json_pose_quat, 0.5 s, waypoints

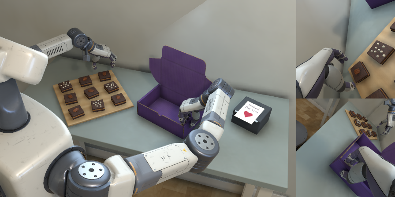R 643 -129 876, 0 0 -100, -29 96 0, 4, tips 16 36 124, 20 58 125, 4 54 125, -12 50 121, -27 53 109. L 694 394 903, 14 22 -97, -84 55 0, 67, tips 15 -6 125, 24 -87 125, 7 -88 125, -10 -40 66, -22 -39 60. Camera -180 -611 1835, 58 48 -66, 64 -77 -1
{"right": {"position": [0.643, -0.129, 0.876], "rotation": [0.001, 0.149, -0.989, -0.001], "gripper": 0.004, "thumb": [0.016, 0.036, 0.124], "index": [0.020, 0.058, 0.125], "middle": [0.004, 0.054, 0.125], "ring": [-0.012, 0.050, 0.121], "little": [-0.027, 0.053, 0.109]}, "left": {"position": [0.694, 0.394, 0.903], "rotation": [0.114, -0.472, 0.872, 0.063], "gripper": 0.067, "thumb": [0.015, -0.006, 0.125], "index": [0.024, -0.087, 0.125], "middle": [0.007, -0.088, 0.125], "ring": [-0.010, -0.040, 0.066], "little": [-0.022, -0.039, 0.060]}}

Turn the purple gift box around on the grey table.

{"right": {"position": [0.640, -0.131, 0.876], "rotation": [0.001, 0.229, -0.973, 0.002], "gripper": 0.000, "thumb": [0.014, 0.051, 0.119], "index": [0.020, 0.048, 0.122], "middle": [0.005, 0.052, 0.124], "little": [-0.028, 0.054, 0.109]}, "left": {"index": [0.024, -0.088, 0.125], "little": [-0.021, -0.039, 0.060]}}
